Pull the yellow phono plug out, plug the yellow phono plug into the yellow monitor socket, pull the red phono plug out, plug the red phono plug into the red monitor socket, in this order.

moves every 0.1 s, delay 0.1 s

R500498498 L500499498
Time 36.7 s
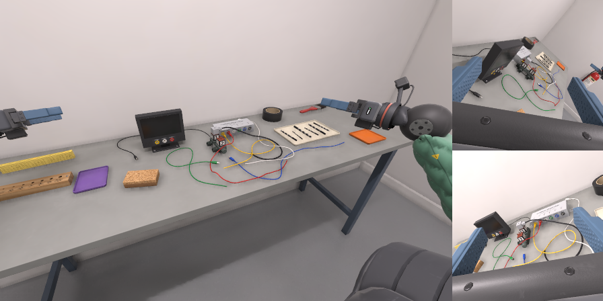C534 R579556394437507578575533558110e659640273 L378560384572507569565459436110e328618236

hold
R498499499
R497499500 L499498499
R495499501500499500500
R493499501499498501500e499500510
R491499502499498501500e497501512
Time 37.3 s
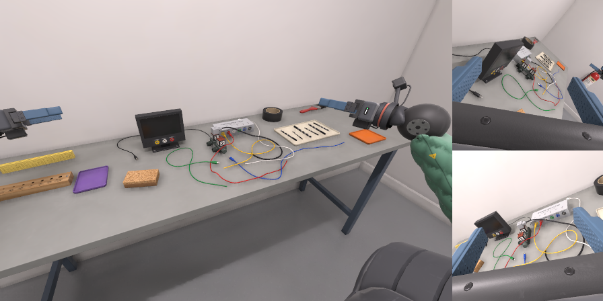C534 R577557395436507577574534558110e659640275 L378560384572507569565459437110e328618236

R489499503499498501500e498501513
R487499503499498501500e498500515
R485500504499497501500e498500516
R483499504499497501500e497499518
R482499504499497501500e497499519
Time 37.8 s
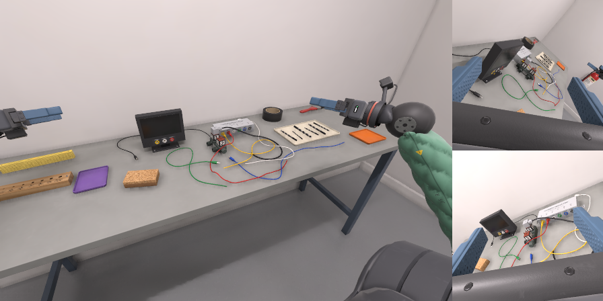C534 R570558398433508573570537561110e657641282 L378560384572507569565459437110e328618236

R480499505498496501500e496499521
R478500506498496501500e496498522
R476499505498496501500e495498524
R474499505498495501500e495497526
R473499505498495501500e495496526
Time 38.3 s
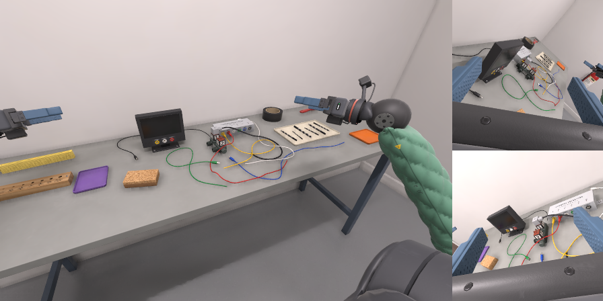C534 R558558402427509568565540565110e654640294 L378560384572507569565459437110e328618236

R473499505498495500500e494495526
R471498504498495500500e493494528
R469498504497495500500e493493529
R468499504497495500500e493492530 L500499498
R468498503498495499500e494490530
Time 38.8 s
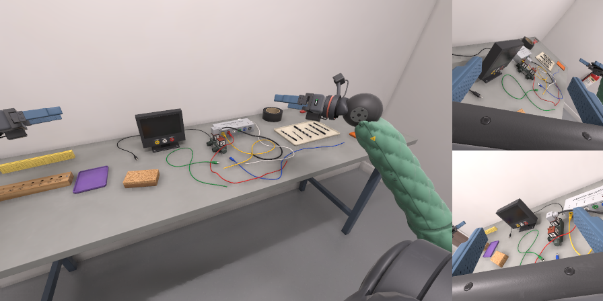C534 R542558405421512560558544568110e650638308 L378560383572507569565459437110e328618236

R469498502498495499500e494489529
R468498502497495498500e493487530
R468499501497495498500e493486529
R467499501497495498500e493485529
R469499501497495497500e493484529
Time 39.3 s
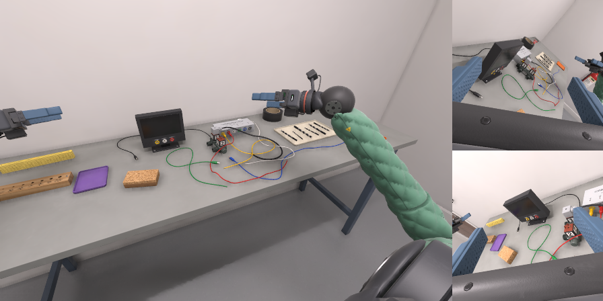C534 R524559407416517552553546571110e647632322 L379560383572507569565459437110e328618236

R470500500498496497500e494482527
R471500499498497497500e494481526
R472501499498497496500e494480526
R474501499497497495500e494479526
R475503500497497495500e494477525
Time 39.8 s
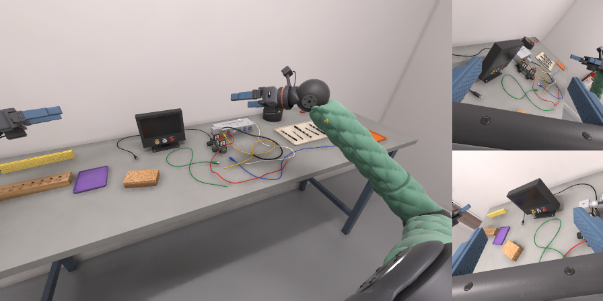C534 R508560407415526545552546572110e644622336 L379560383572507569565459437110e328617235

R477503500498498495500e495478522
R479504500498498495500e495477521
R482504500498499495500e496477519
R484505501498500495500e496477518
R486505502497500495500e497478516
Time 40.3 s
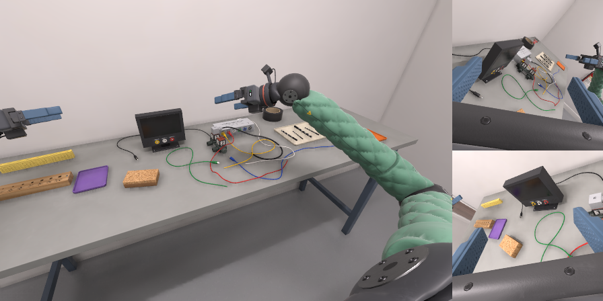C534 R497563408417536542555544572110e643609345 L379560383572507569565459437110e328617235

R489506503498501494500e496477515
R491507503498501494500e498478513
R494507504498502494500e498479512
R497507505498502494500e497481511
R498507506498503494500e497481510
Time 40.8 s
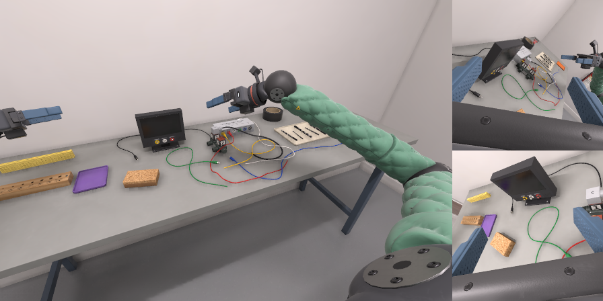C534 R493568411422547542561540568110e644594351 L379560383572507569565459437110e328617235

R500508506498503495500e499484507
R503508506498503495500e498485506
R505508507498504495500e500485505
R507507508499504495500e500484504
R509508508499504495500e500486503
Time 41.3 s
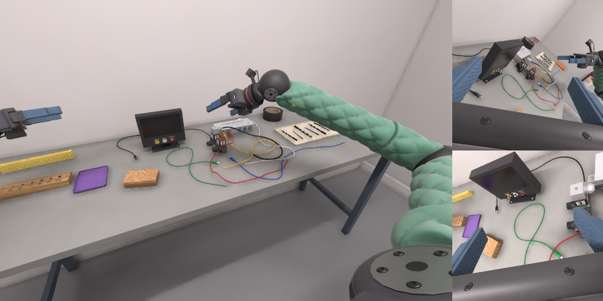C534 R495573416430555545569536562110e646583352 L379560383572507569565459437110e328617235

R510507508498505495500e500488503
R511507508498505496500e500489502
R512506509499505496500e501489501
R512507508499505496500e501490501
R513506508499505496500e502491500
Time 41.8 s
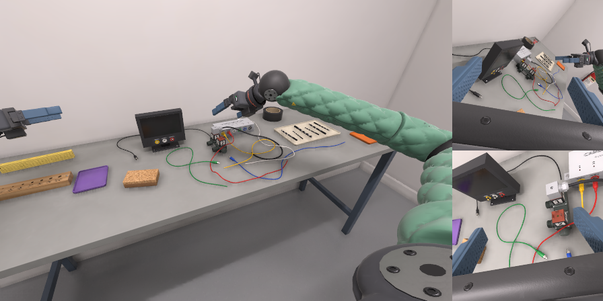C534 R501578421439562550577532555110e649574351 L379560383572507569565459437110e328617235

R514506507498505497500e501494500
R514506507498505497500e501492500
R515505507499504497500e501494499
R514504506499504497500e502495499
R513505505499504498500e500497500
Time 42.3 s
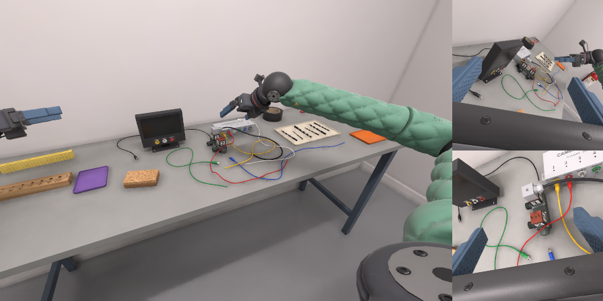C534 R509582426447567552583529547110e652569348 L379560383572507569565459437110e328618235

R513503505499504498500e502497499
R512503504499504498500e499497501
R511503504500504498500e501499500
R510503503500503499500e499498501
R509502502499502499500
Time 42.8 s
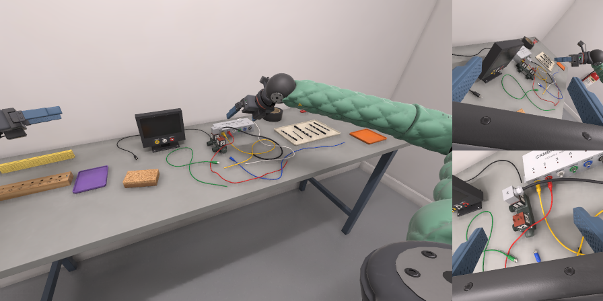C534 R515585429453569555587527541110e654565345 L379560383572507569565459437110e328617235

R508501502499502499500
R506501501499502499500
R505500501500502499500
R504500500
R502499499500501500500
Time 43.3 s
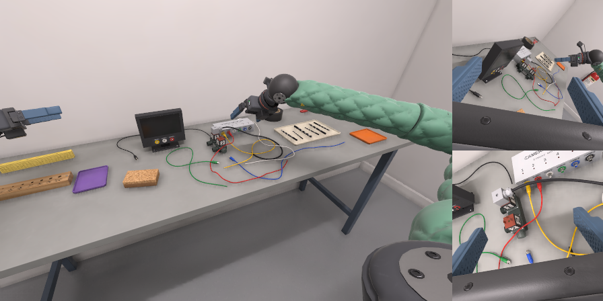C534 R518586430455570556589527538110e655564344 L379560383572507569565459437110e328617235

hold
R500498499
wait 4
R499497498
R499496497
hold
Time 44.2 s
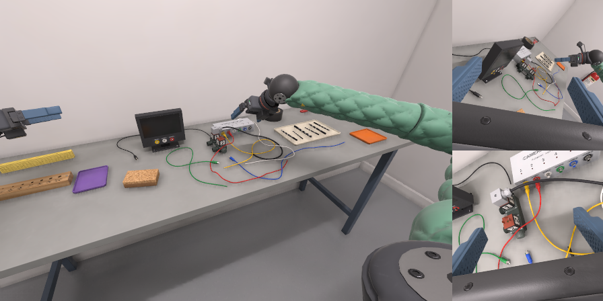C534 R519586430456570556589527537110e655564344 L379560383572507569565459437110e328617235

hold
R500498499
R500499500500500500460
R496505504500500500460
R490514510500500500460
R486520515
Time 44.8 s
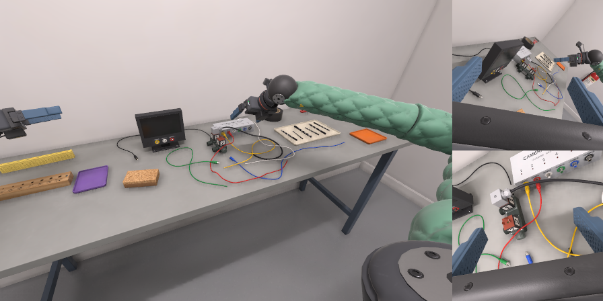C534 R517589433456570556589527537089e653566347 L379560383572507569565459437110e328617235

R485523517500500500460e481512520
R485523517501500500460
R485522515501500500468
R488519513
R490516511
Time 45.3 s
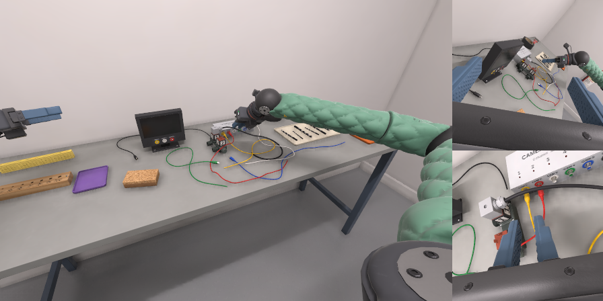C534 R509602442455570556589527537018e646572354 L379560383572507569565459437110e328617235

R492513509
R492511508
R492511508
R492511508
R493511508
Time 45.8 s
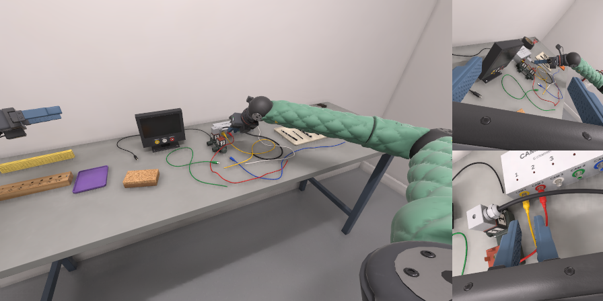C534 R505609447455570556589527537018e642576358 L379560383572507569565459437110e328617235

R493511507
R495506504
R498501501
hold
hold
R496501503
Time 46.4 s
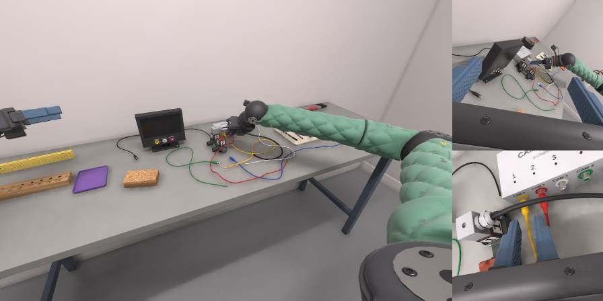C534 R503613449455570556589527537018e639578359 L379560383572507569565459437110e328617235

R493504508
R491507509
R492507509
R492507508e486506510
R493507507
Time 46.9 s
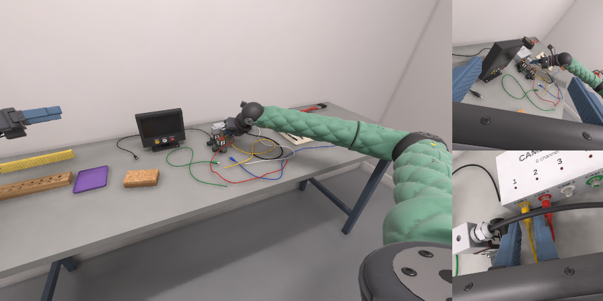C534 R499617454455570556589527537018e634581363 L379560383572507569565459437110e329617235

R495506506
R496505504
R497502502
hold
hold
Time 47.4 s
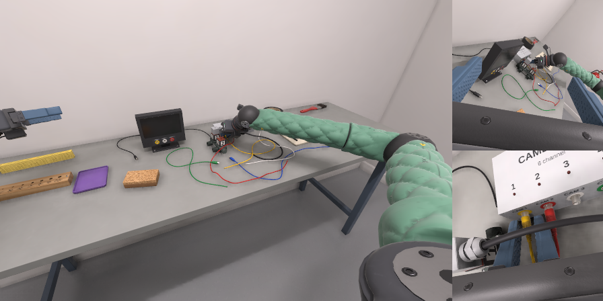C534 R497621457455570556589527537018e632583364 L379560383572507569565459437110e329617235

R500497498500500500482
hold
hold
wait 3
R501498496
R502498493
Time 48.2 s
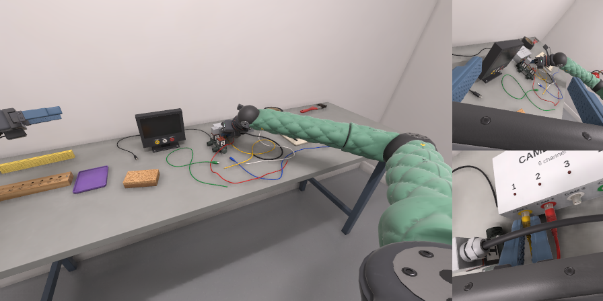C534 R497620457455570556589527537010e632583364 L379560383572507569565459437110e329617235

R504498488
R506498484
R506497484
R505496488
R504492490
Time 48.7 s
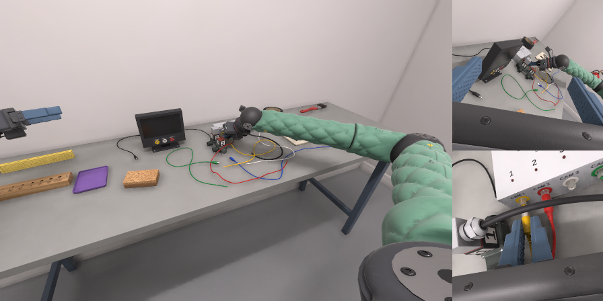C534 R499620452455570556589527537010e636581361 L379560383572507569565459436110e328617235

R504488491
R503490493
hold
hold
hold
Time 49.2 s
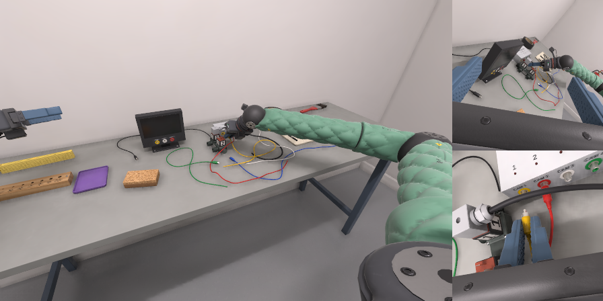C534 R501617449455570556589527537010e638580360 L379560383572507569565459437110e329617235

R500498499
R500496498
R503485494501500499500
R506472490501500498500
R508461486501500497500
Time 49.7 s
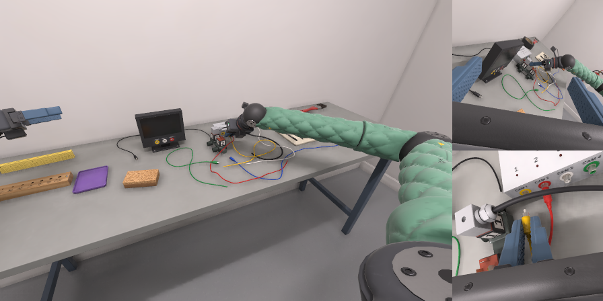C534 R502612447456570556589525537010e640578359 L379560383572507569565459437110e329617235

R506455483501500497500
R497456477501500496500e495490506
R485462472502500496500
R469475469502500496500
R460490470501500496500
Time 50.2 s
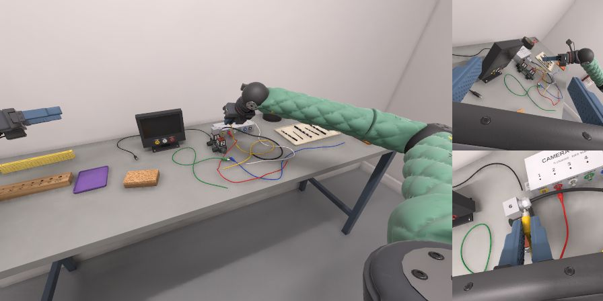C534 R497592435461571559591518538010e637574362 L379560383572507569565459436110e328618235

R454498470501500496500
R453500470502500496500e455513530
R453502473502500496500e453512529
R451505475501500496500e448513529
R449510480501500497500e445515527
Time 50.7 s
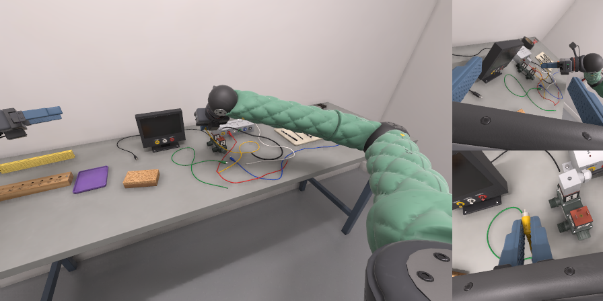C534 R472594420466573560592511538010e614580377 L379560383572507569565459436110e329617235

R449513485502500497500e443515524
R450518490502500496500e443516521
R451521494502500496500e444517517
R453522498502499497500e446516513
R454522499502499497500e448514511
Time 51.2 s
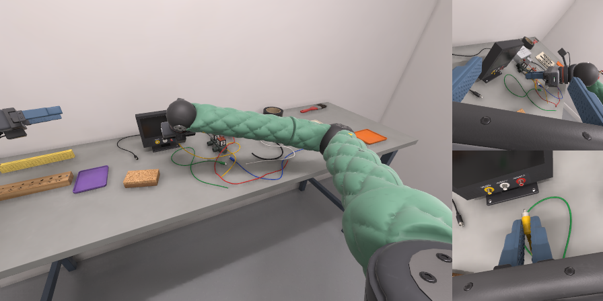C534 R446604416471573562592503539010e585587387 L379560383572507569565459436110e329617235

R460520502501500498500
R466518505501500498500
R479514510
R490510512
R497505509
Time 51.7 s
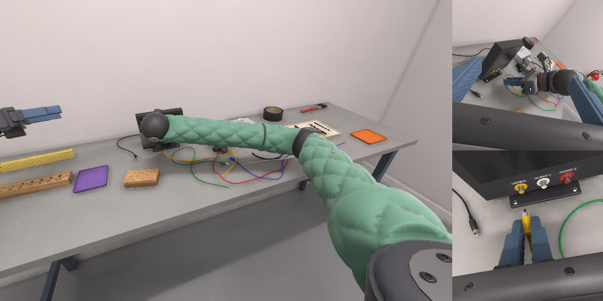C534 R431613420473573563592500539010e570591389 L379560382572507569565459436110e329617235

hold
hold
hold
hold
hold
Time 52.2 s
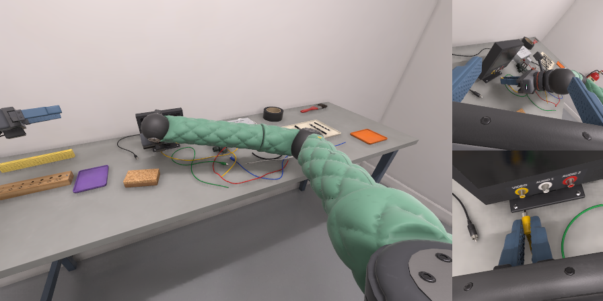C534 R430614421473573563592500539010e570591389 L379560383572507569565459436110e329617235

R501499500
hold
hold
hold
hold
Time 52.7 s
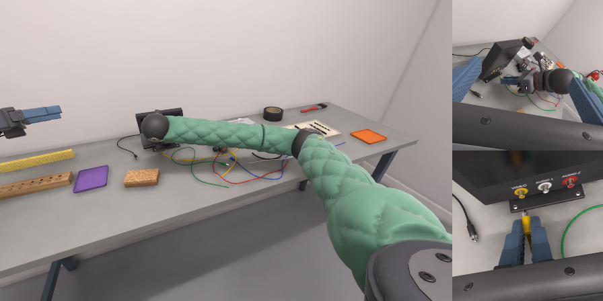C534 R430614421473573563592500539010e570591389 L379560383572507569565459436110e329617235

hold
hold
hold
hold
hold
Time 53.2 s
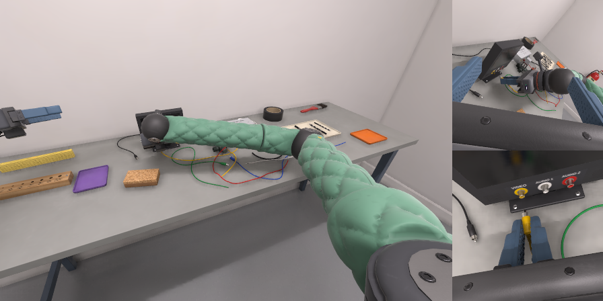C534 R430614421473573563592500539010e570591389 L379560383572507569565459436110e329617235

R499500503
R497501506
R497502507500501500500
R498501507
R498500506
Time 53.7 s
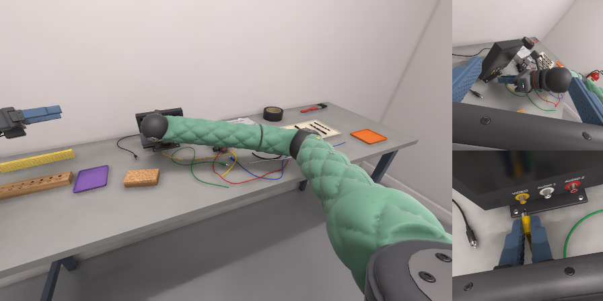C534 R429615424474573563592500538010e568592389 L379560383572507569565459437110e329617235

R498498504
R499498504
R499498504
hold
hold
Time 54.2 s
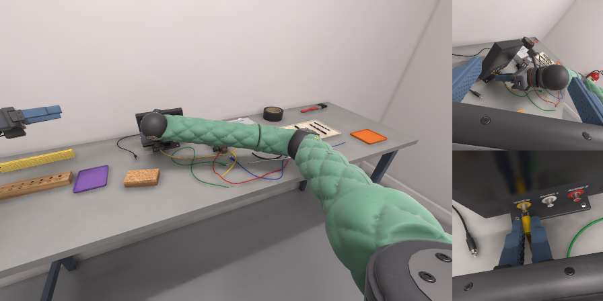C534 R428615426474573563592500538010e567592389 L379560382572507569565459436110e329617235

hold
hold
hold
hold
hold
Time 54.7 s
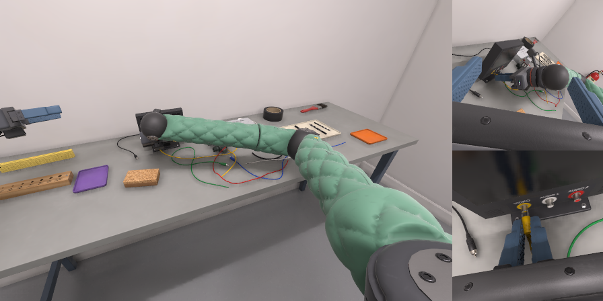C534 R428615426474573563592500538010e567592389 L379560382572507569565459436110e329617235

hold
hold
hold
hold
hold
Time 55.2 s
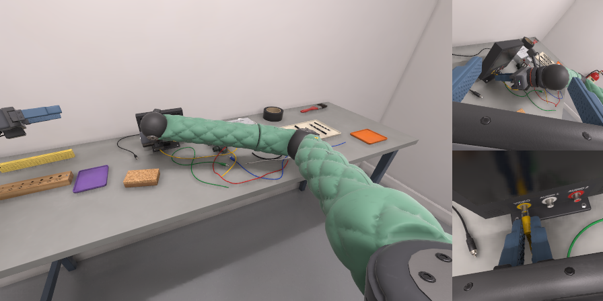C534 R428615426474573563592500538010e567592389 L379560382572507569565459436110e329617235

hold
R500498502
R499498505
R498498506
R498498507
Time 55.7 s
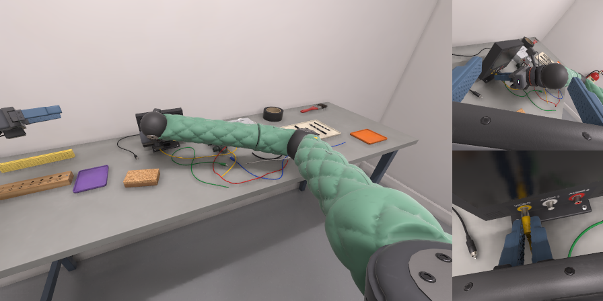C534 R427615428474573563592500539010e567592390 L379560383572507569565459436110e329617235

R498498508
R498498509
hold
R499498505
R500498502
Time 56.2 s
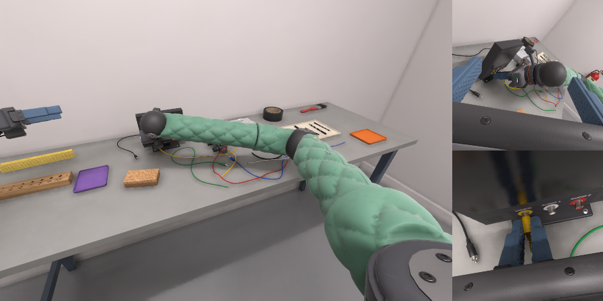C534 R427615429474574562592500539010e566592390 L379560383572507569565459436110e329617235

R501498500
R502498499
hold
hold
R501498499500500500510
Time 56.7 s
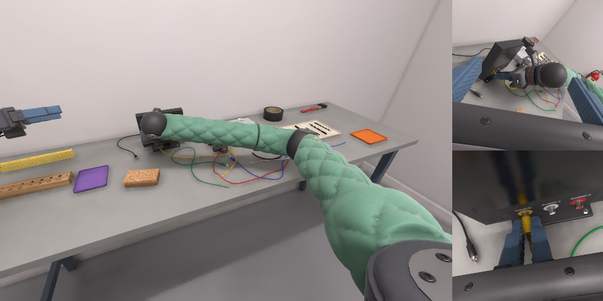C534 R427615428474573563592500539010e567592389 L379560382572507569565459436110e329617235

R501498499500500500508
hold
hold
hold
hold
hold
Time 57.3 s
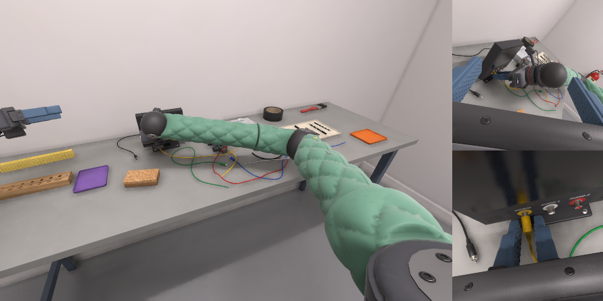C534 R427615428474573563592500539018e567592390 L379560382572507569565459436110e329617235

hold
R503492495
R505484489e500494501
R508476484e502490502
R513471481
R526472485501500501500
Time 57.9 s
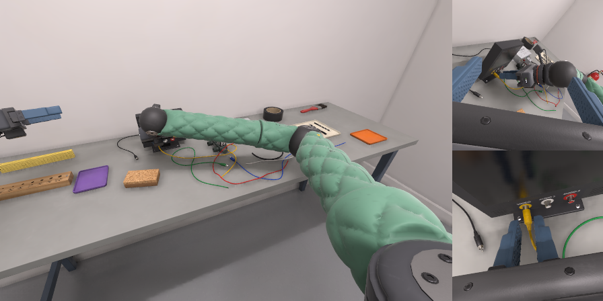C534 R430607422474573563592500539018e569587390 L379560382572507569565459436110e329617235

R538475491501500503500
R548480498501501504500
R552486504501501504500
R552489506501500504500e552494485
R553489506501500504500e555492482
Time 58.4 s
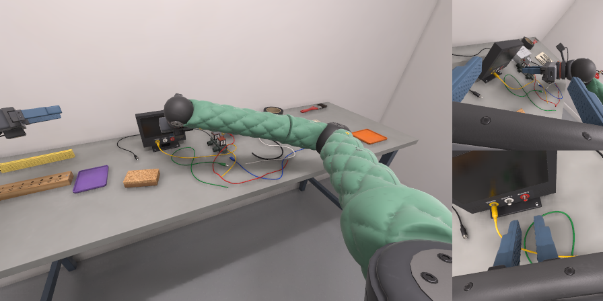C534 R454598422469569565592505538018e595584385 L379560383572507569565459436110e329617235

R553487506501500504500e552491480
R552489506501500503500e549491478
R551491507501500503500
R551492508501500504500
R550498511501501504500
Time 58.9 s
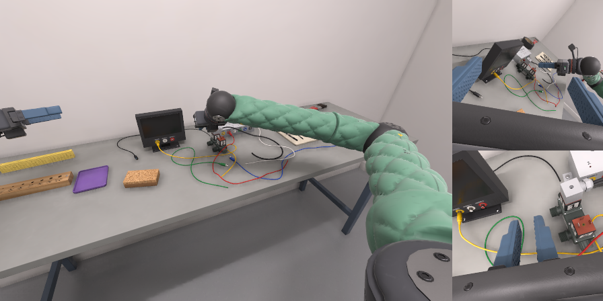C534 R482593426465566567592511538018e625578371 L379560383572507569565459437110e329617235

R549504516502501504500
R546512521502500504500
R543517523501500504500e532492473
R540520525501500504500e527492476
R535522525502500504500e520494481
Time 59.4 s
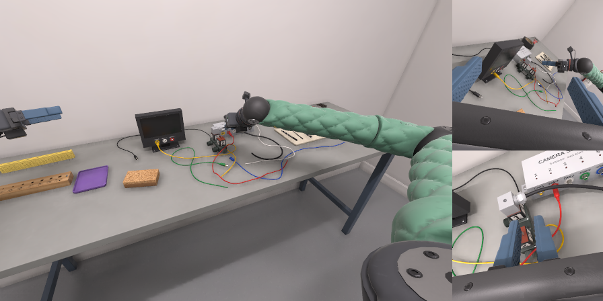C534 R506600438460561568591517538018e646572354 L379560383572507569565459437110e328617235

R521525526501500503500
R505524524
R495521520
R492515514501501500500
R495507507
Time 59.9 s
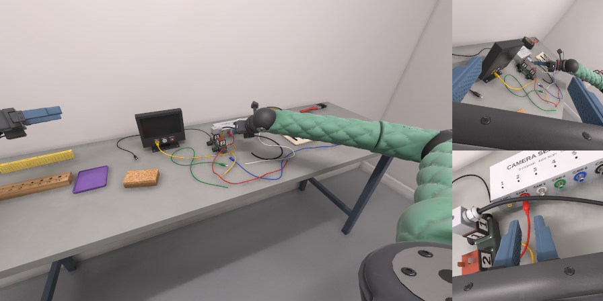C534 R510613450459559569591519538018e645575354 L379560383572507569565459437110e328617235

hold
R500497498
hold
hold
hold
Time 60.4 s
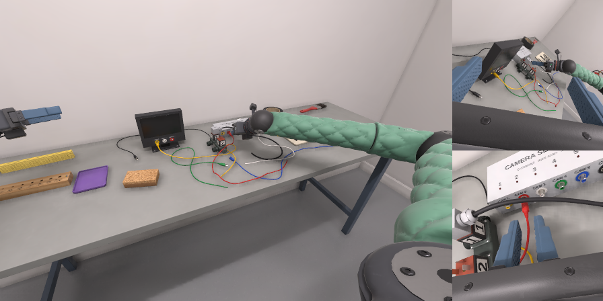C534 R510613451459559569591519537018e645576355 L379560383572507569565459437110e328617235

R498498499
hold
hold
hold
R496501504
R493504510
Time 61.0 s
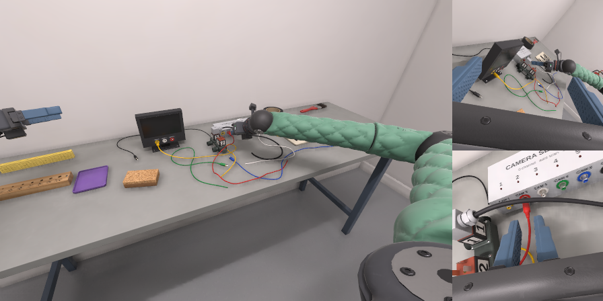C534 R509614451459559569591519537018e644576355 L379560383572507569565459437110e328617235

R492506512
R493506512
R492507511
R494507511
R494506508
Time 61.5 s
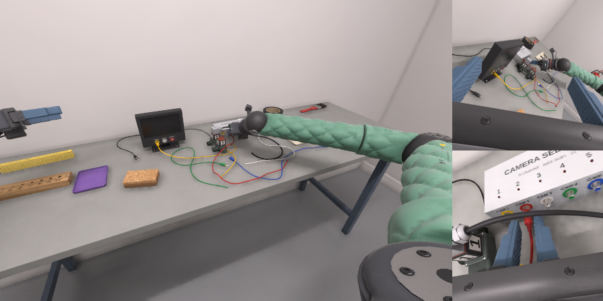C534 R505618458459559569591519538018e639580360 L379560383572507569565459437110e328617235

R495504506
hold
hold
R500498499500499500482
hold
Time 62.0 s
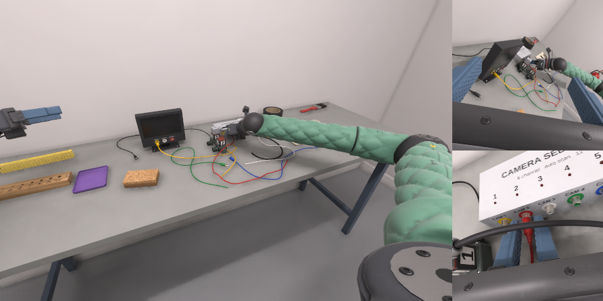C534 R504620460459559569591519538018e637582361 L379560383572507569565459437110e328617235

hold
hold
hold
hold
R501498495
R502498492
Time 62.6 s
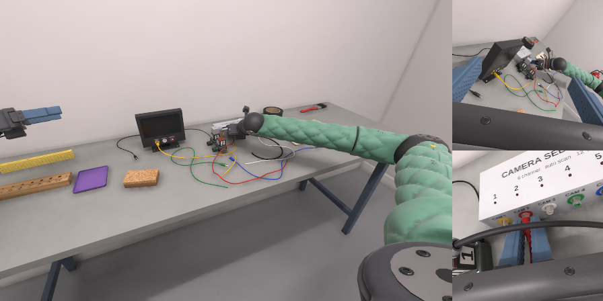C534 R504620460458559569590519538010e637582360 L379560383572507569565459437110e329617235

R504498488
R505498484
R506497484500500500500
R504495488
R504492490
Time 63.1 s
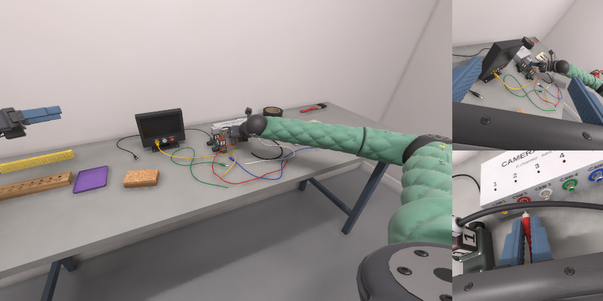C534 R506619454458559569590519538010e641580358 L379560383572507569565459436110e328617235

R505489491e502494499
R504490493
hold
hold
hold
R501486495500500499500
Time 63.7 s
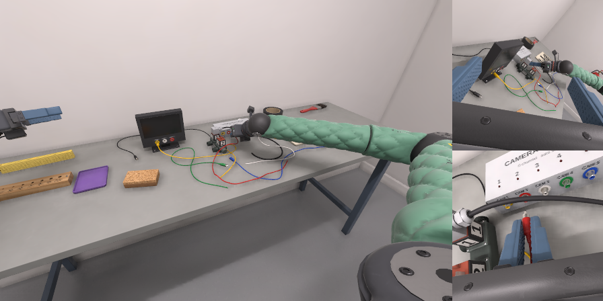C534 R508617452458559569590519538010e643578356 L379560383572507569565459437110e328617235

R503472489
R504462485501500498500
R501457484501500498500
R488456487501500497500
R475459492501500497500
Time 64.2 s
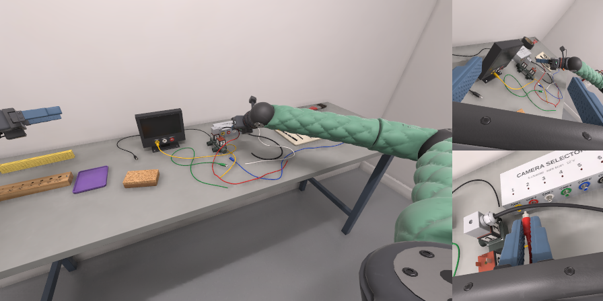C534 R508600446460559570591516538010e644573356 L379560383572507569565459436110e328617235

R462465495501500497500e465504531
R456472496501500497500
R452479493502500497500
R452487489
R451495485501500498500
